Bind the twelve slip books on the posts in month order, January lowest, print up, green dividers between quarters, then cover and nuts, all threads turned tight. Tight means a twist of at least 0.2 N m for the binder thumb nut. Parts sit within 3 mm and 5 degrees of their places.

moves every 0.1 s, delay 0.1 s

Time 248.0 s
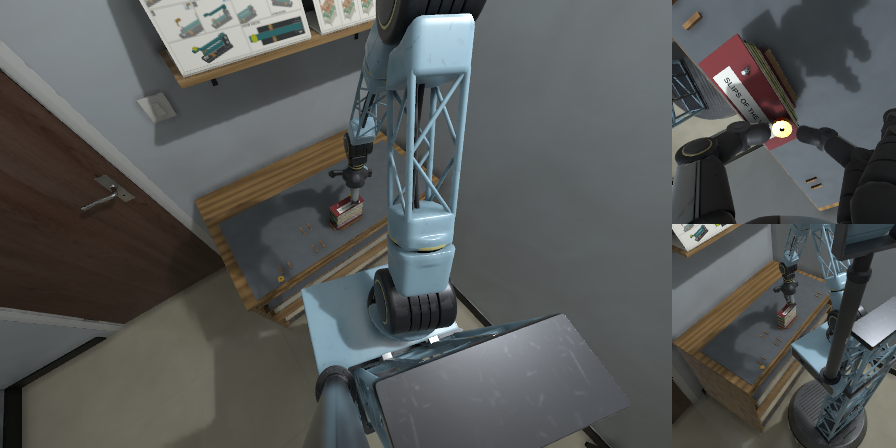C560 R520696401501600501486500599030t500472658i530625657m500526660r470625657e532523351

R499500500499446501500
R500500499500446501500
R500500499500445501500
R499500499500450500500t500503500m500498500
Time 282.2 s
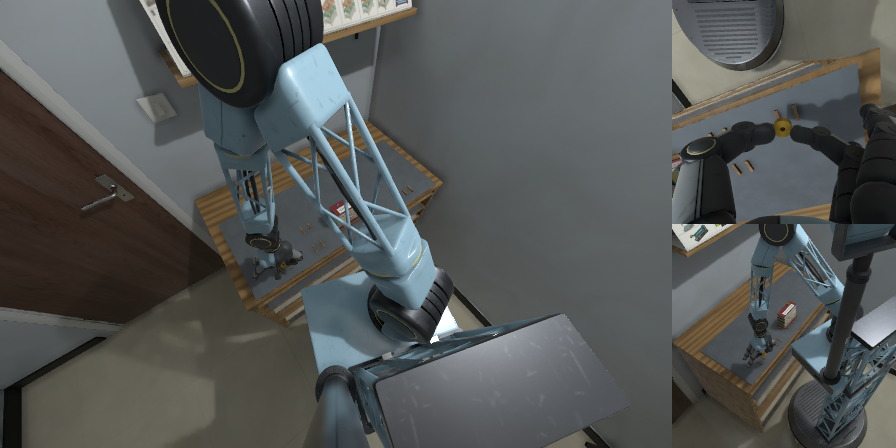C560 R453701325500600501404500471017t500477658i530603672m500518660r470603673e485521320

R514480518499482500500e532487508
R515480517499482500500i500494503e534488508
R515481518500482500500e535490510
R515484519500481500500
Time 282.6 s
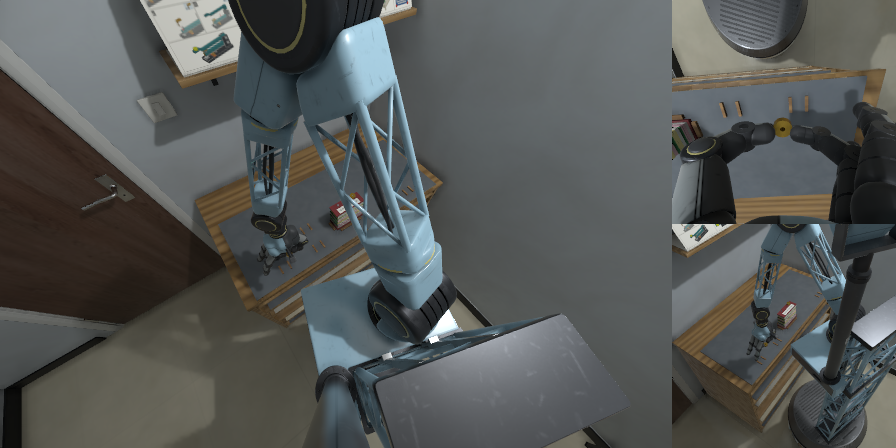C560 R458693332500600500414500450017t500477658i530597675m500518660r470602674e496516323

R516485520500480500500
R517486520500480500500
R517486521500480500500
R518490523500478499500
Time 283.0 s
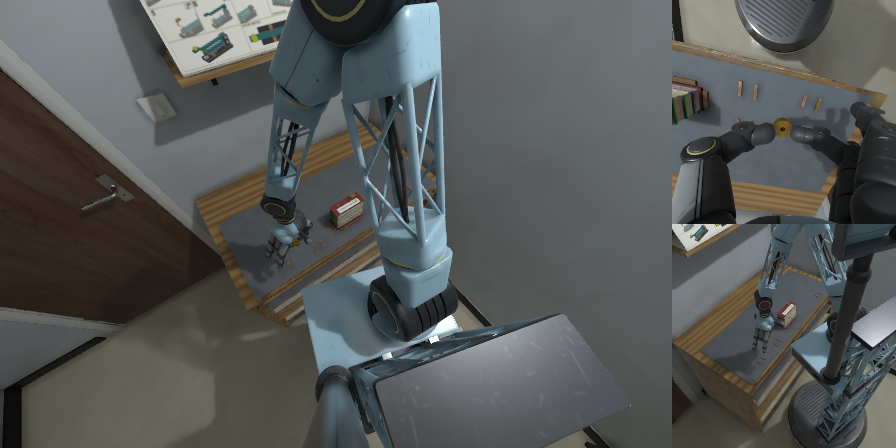C560 R466686342500600500435500424017t500477658i530595676m500518660r470602674e514512328

R520495525500475500500
R522498527500473500500
R523499528500472500500
R524500529500471500500
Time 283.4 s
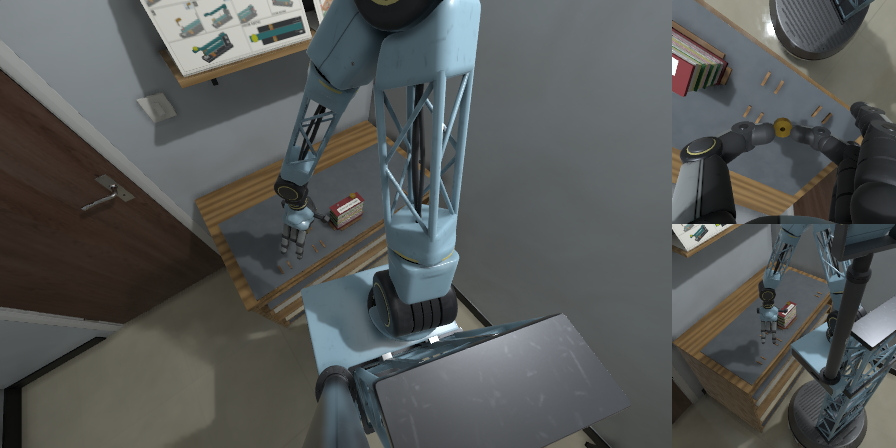C560 R474684351500600500464500407017t500477658i530595676m500518660r470602674e524513333

R524500530500470500500
R524500531500470500500
R525500531500469500500
R526500532501468500500
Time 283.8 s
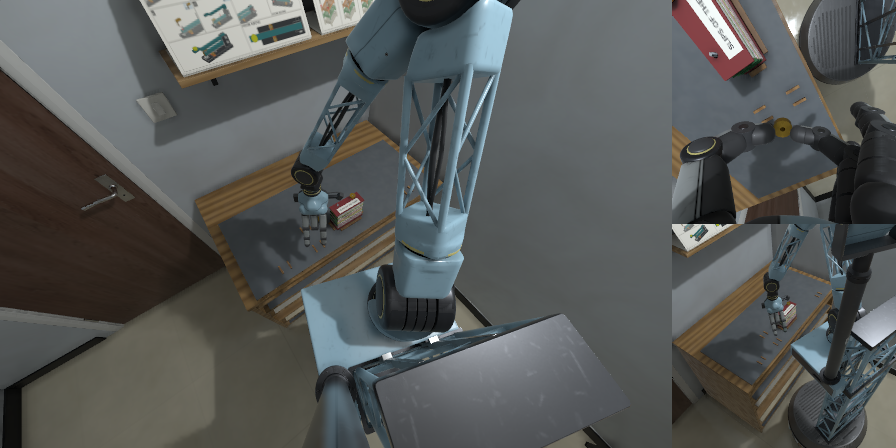C560 R484684364500600500508499400017t500477658i530595676m500518660r470602674e538516341

R527500533501467500500
R528500533500466500500
R528500535500465500500
R526500532500468500500
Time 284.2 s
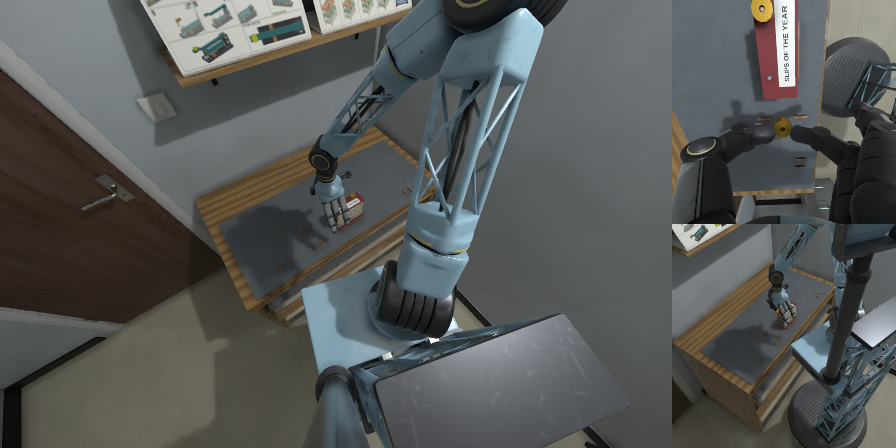C560 R498684381501600500561499421017t500477658i530595676m500518660r470602674e560523350

R522500527501473501500
R514500518501482501500e529514508
R507500508501491500500e520511506
R502500503e509506503
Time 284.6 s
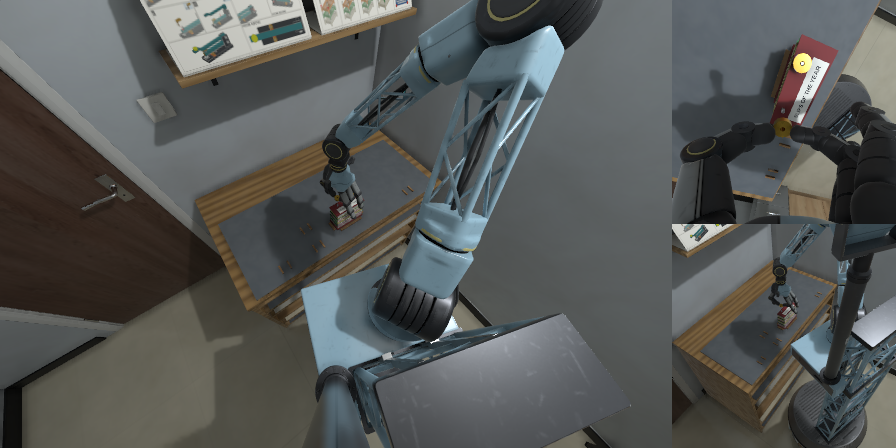C560 R504684389500600500580500440017t500477658i530595676m500518660r470602674e571528353

hold
R500499500500500500500
R500500500
hold
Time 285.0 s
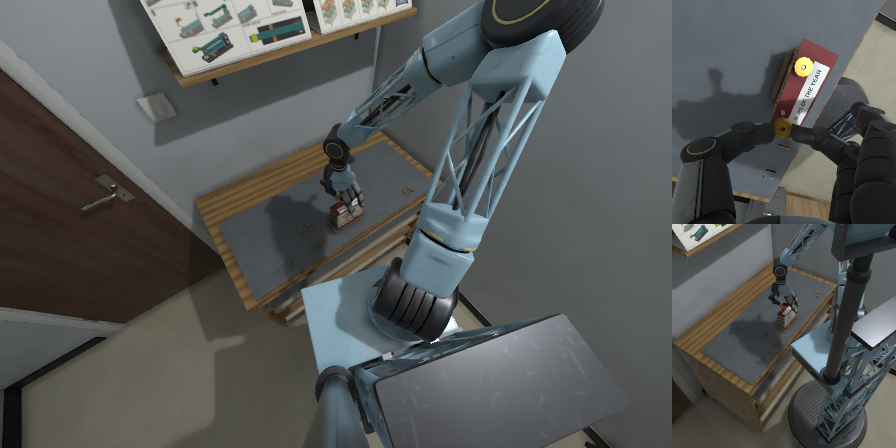C560 R504684389500600500581500442017t500477658i530595676m500518660r470602674e573529354

hold
hold
R500507499
R500515499
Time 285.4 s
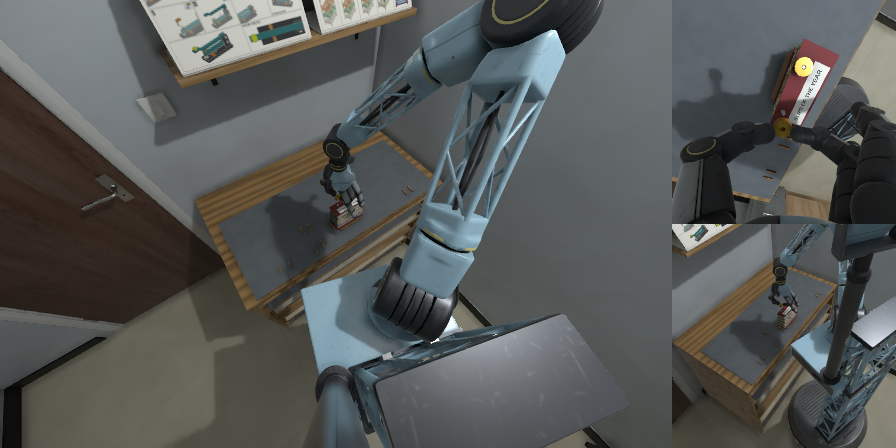C560 R504685389500600500581500442017t500477658i530595676m500518660r470602674e573530354

R500518499
R500517499
R500512499
R500507500
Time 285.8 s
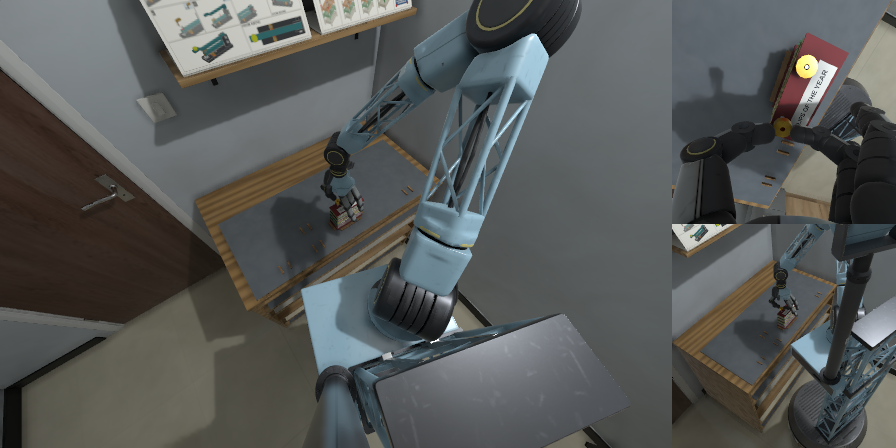C560 R504692389500600500581500442017t500477658i530595676m500518660r470602674e571533359

R500504500
R500504499
R500505500
R500505500
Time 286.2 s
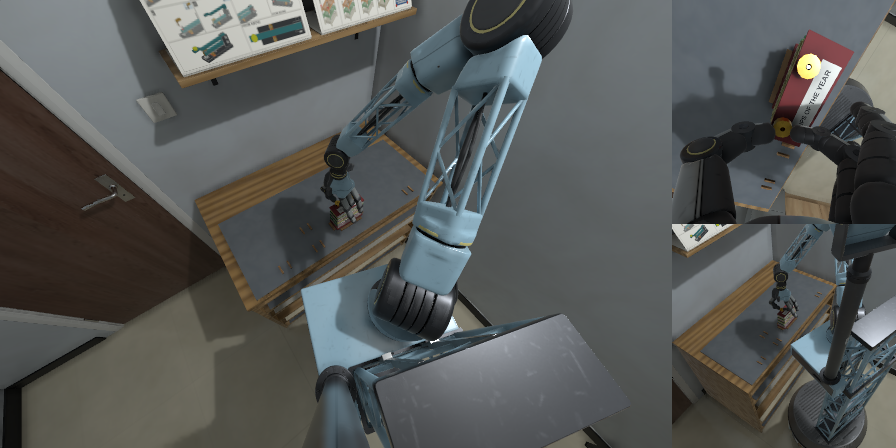C560 R504695389500600500581500442017t500477658i530595676m500518660r470602674e570535361

R500503500
hold
hold
R500501499500512500500t500505498m500492496r500506496
R499501499500525500500
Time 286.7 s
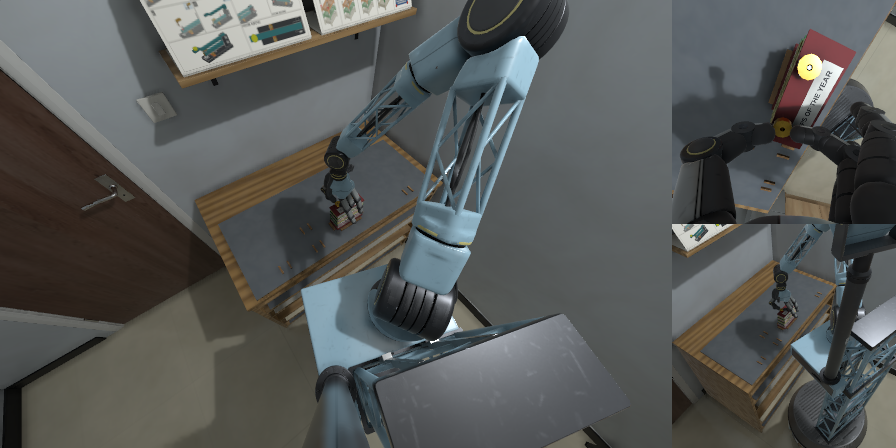C560 R504695389500600500581500442017t500477658i530595676m500518660r470602674e570535361

R499500499500537499500
R499500499500544499500
R500501499500549500500
R500501499500550500500
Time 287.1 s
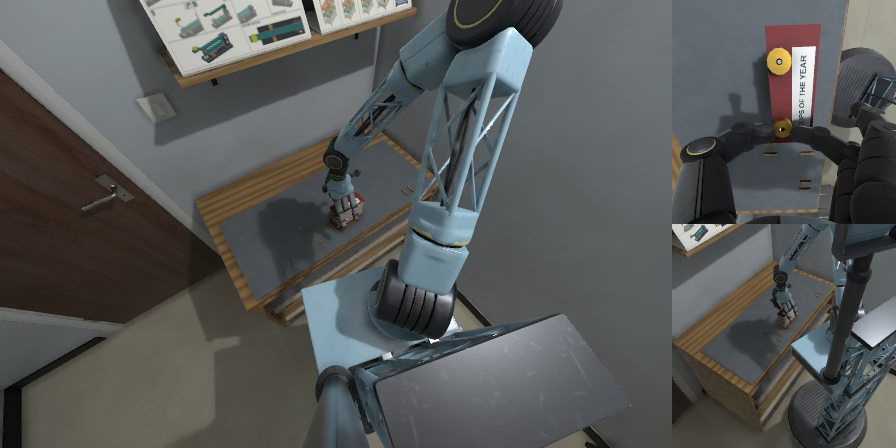C560 R504695389500600500543500410017t500477658i530595676m500517660r470603674e562531359

R500501499500551500500
R500501499499552499500
R500500499499553500500
R500501500500554500500
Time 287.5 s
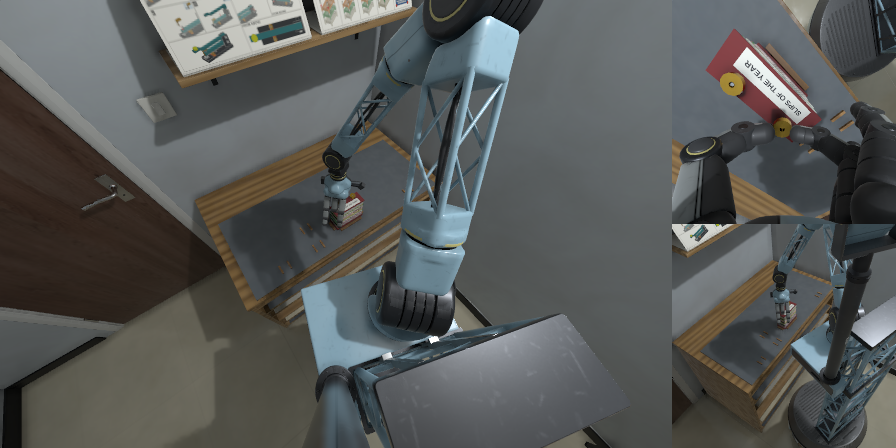C560 R504695389500600500469500405017t500477658i530595676m500517660r470603674e551526355

R500501499500555499500
R500501499500555499500
R500501500500555500500
R501501500500557500500
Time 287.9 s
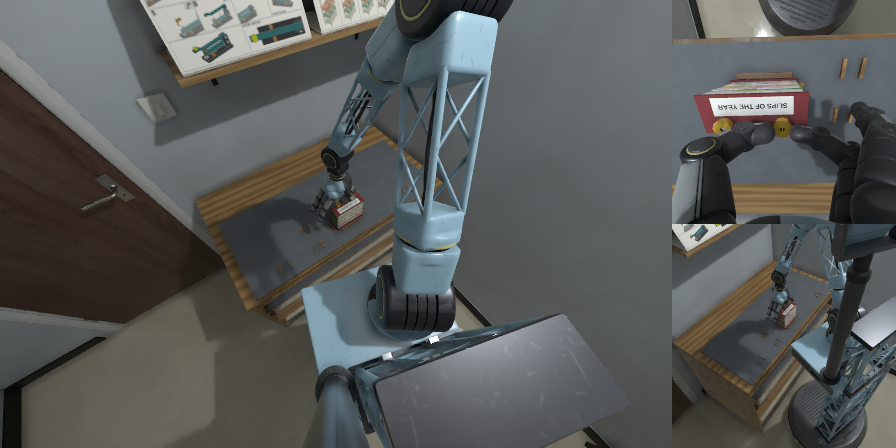C560 R503695389501600500410501457017t500477658i530595676m500517660r470603674e539523351

R501500500500558500500
R501500500500558500500
R501501500500558500500
R500501500500558500500
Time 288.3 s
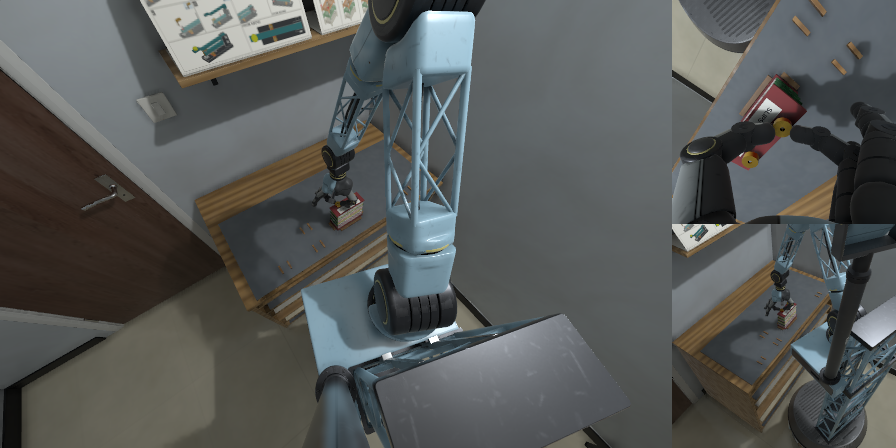C560 R504695389500600500408500540017t500477658i530595676m500518660r470603674e529521348

R500500500500558500500
R500500500500558500500
R500501500500557500500t500504499m500493497r500505497
R500500500500547499500t500502500m500497499r500502499
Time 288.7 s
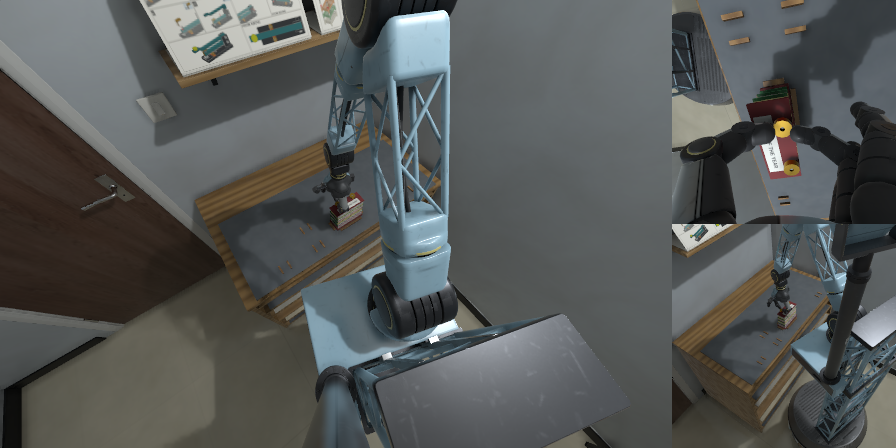C560 R504695389500600500481500598017t500477658i530595676m500518660r470603674e517521344

R500500500500534499500t500499500m500501500r500499500
R500501500501519500500r500498501
Rt500499500m500502500
R500500500t500498500r500497502
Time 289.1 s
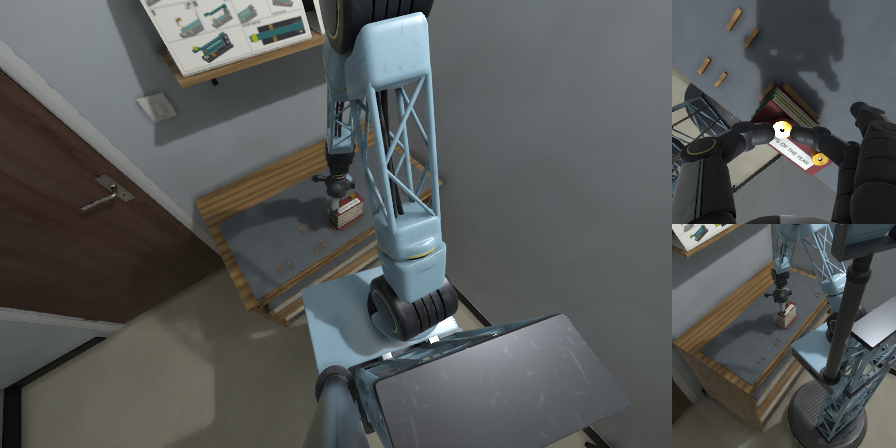C560 R504695389500600500524500597018t500476658i530595676m500518660r470602674e513521343

Rt500497500i500505498m500504500r500502499
Rt500494500i500512494m500507500r500509494
Rt500496500i500517491m500506500r500515489
Rt500498500i500516490r500512492
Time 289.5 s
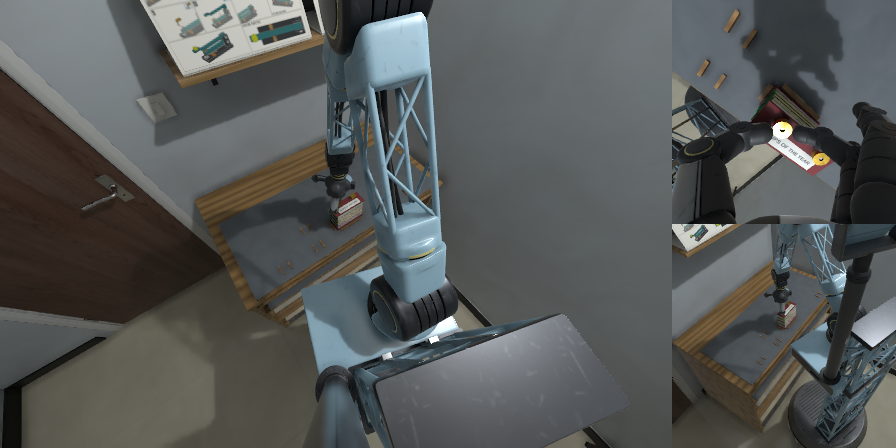C560 R504695389500600500524500597025t500474658i530600674m500522660r470604673e513521343

Ri500516489r500512491
R500500500500495500500i500512490r500510492
R501500500500485500500t500501500i500509493r500507494
R501500500499471500500r500504496
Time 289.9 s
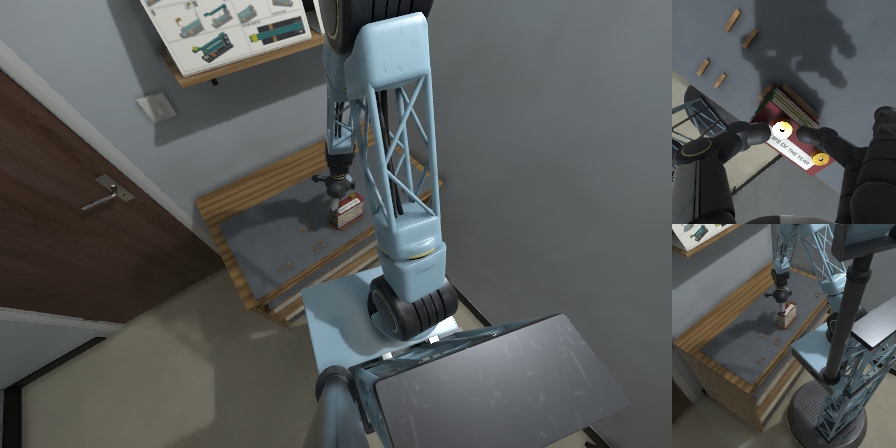C560 R504695389500600500518500598031t500472658i530621660m500526660r470622660e514521343

R500500499499455500500
R499500500500444500500r500503497
R499500500500441500500r500503497
R499500499500441500500
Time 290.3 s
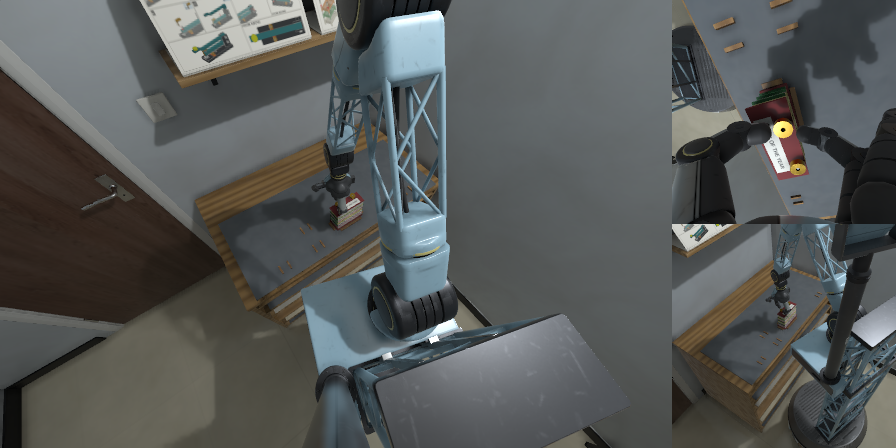C560 R504696389500600500461500592030t500472658i530625657m500526660r470621660e520521345

R499500499500441500500
R500500499499441501500r500503497
R500500499499442501500
R501500500500442500500r500503497
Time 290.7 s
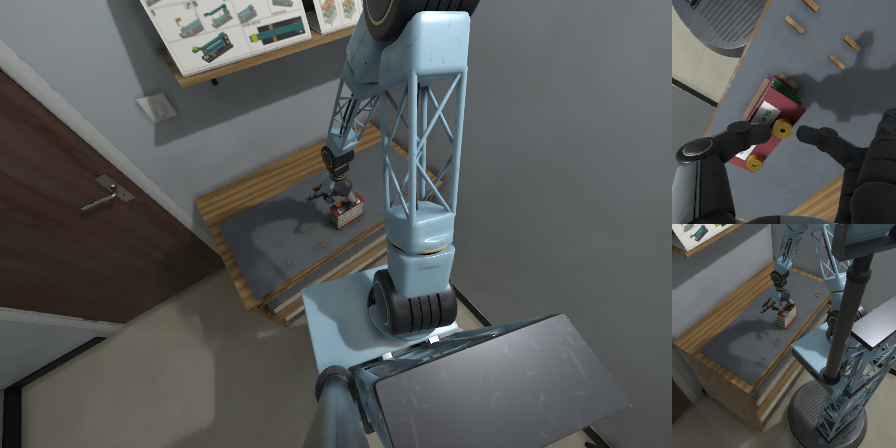C560 R504695389500600500404500528030t500472658i530624657m500526660r470620661e530521349

R500500499500443500500
R499500499500445500500r500503497
R501500499499446501500r500503497
R501500499499447501500r500506494
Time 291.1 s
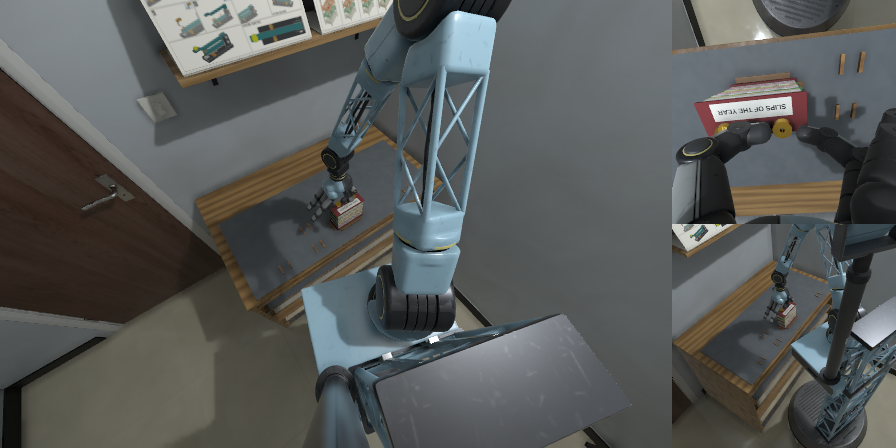C560 R504695389501600500416501446030t500472658i530624657m500526660r470619662e541523352

R501500500500448500500r500507494
R500500500500448500500
R500501499500449501500r500504497
R501501500500451501500r500503497
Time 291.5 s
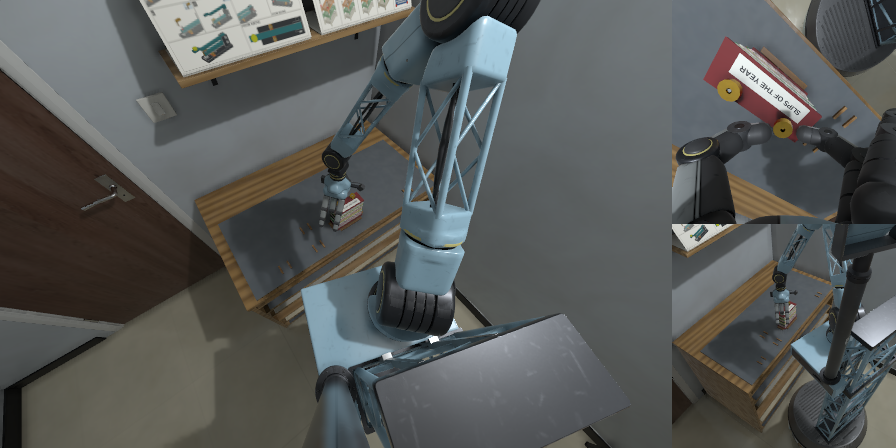C560 R504695389501600500480500402030t500472658i530624657m500526660r470622659e553527356

R501500500500452500500
R500500500500453500500
R500500500500455501500t500502500m500498500
R501500500500463501500t500505500m500495500
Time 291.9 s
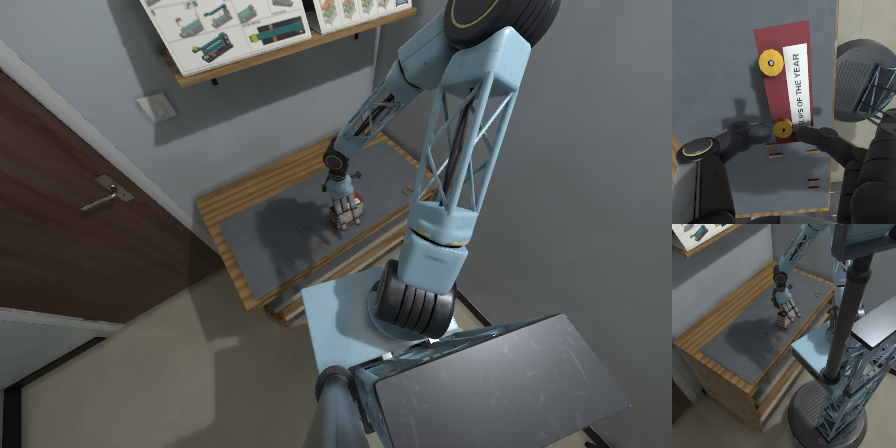C560 R504695389501600500550500413030t500472658i530624657m500526660r470625657e564532360

R500500500500473500500
R499500500500486500500t500504500m500495500
R500500500500496500500t500503500m500495500
Rt500503500m500495500
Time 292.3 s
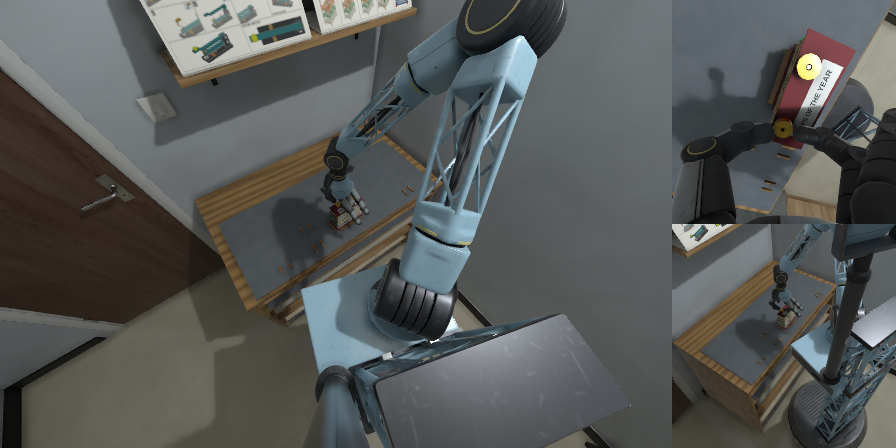C560 R504695389500600500581500441021t500477658i530624657m500521660r470625657e570535361

Rt500499500m500499500
R500500500500502500500t500500498i500499501m500498498r500498502
R499500499500512500500t500501498i500496503m500496497r500493506
R499500499500524500500i500494505
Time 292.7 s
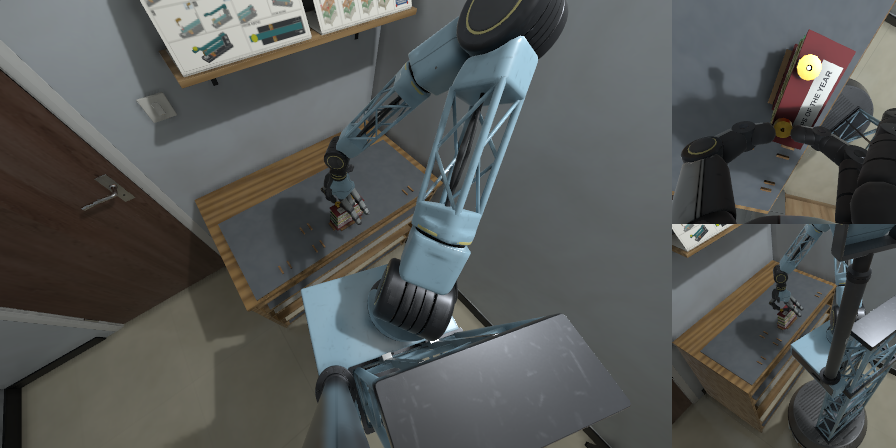C560 R504695389500600500581500441018t500477658i530624657m500518660r470625657e569535361

R499500499500536500500t500504499i500494505m500495498r500492506
R499500500500544500500t500504499i500492506m500494498r500492506
R500500500500548500500i500492506r500492506e478489493
R500500500500548499500t500505498i500492506m500493497r500492505
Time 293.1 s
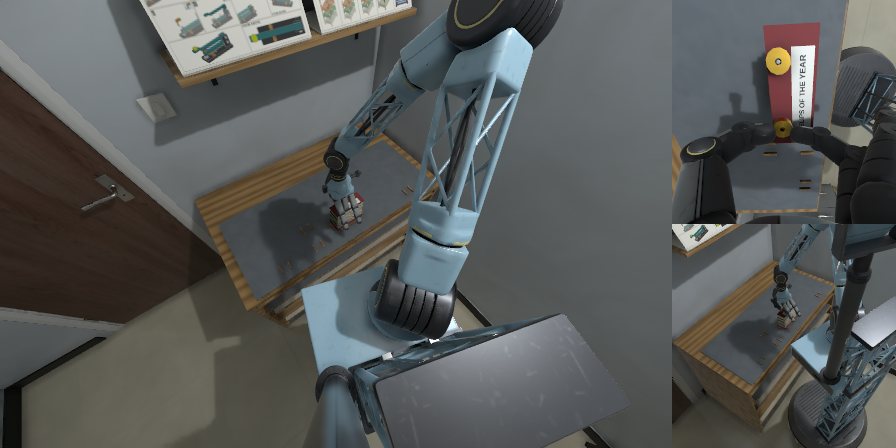C560 R504695388500600500535500406016t500478658i530615665m500517659r470614665e560530358

R500500500500549499500i500492505m500492497r500492505
R500500500500551500500i500492505r500492505
R500500500500552500500i500493504r500492505
R500501500500552500500i500493504r500492505
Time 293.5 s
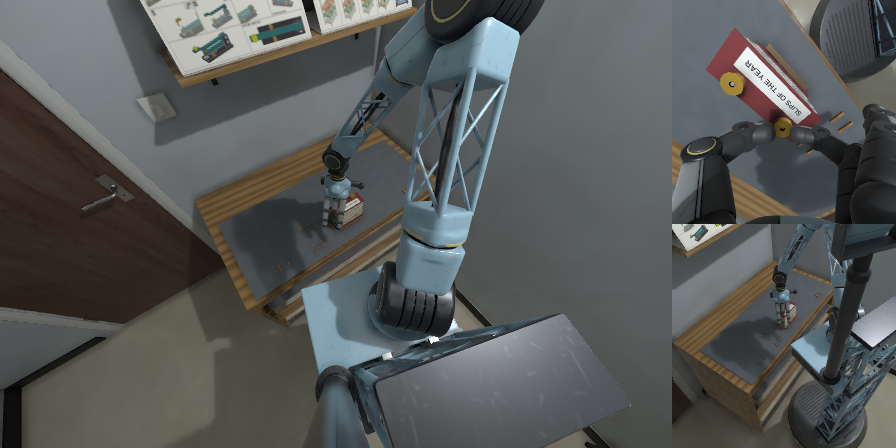C560 R504695389500600500471500404016t500477658i530607670m500517660r470606671e552526356

R500501500500552499500
R501501500500554500500i500495502r500496502
R501501500499555500500
R501501499499556500500i500497501r500499500
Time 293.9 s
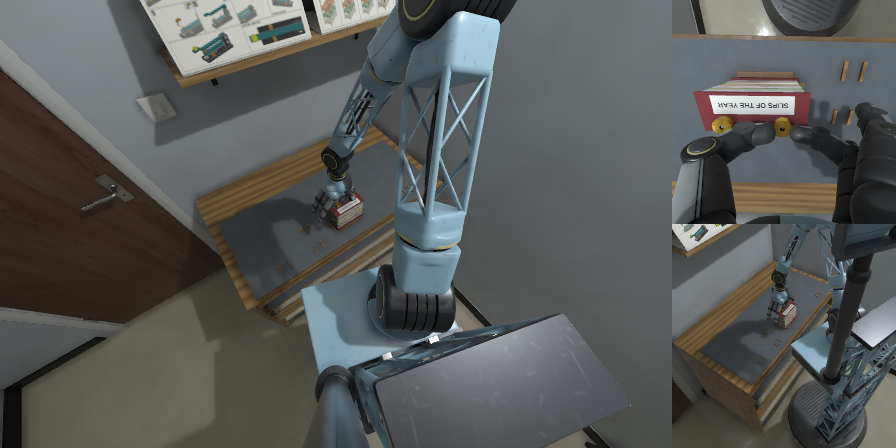C560 R503695389500600501412500453016t500477658i530600674m500517660r470598675e540523352

R501501500500557499500i500496502r500499500
R501501499500558499500
R501501499500558500500r500498501
R501501499500558500500
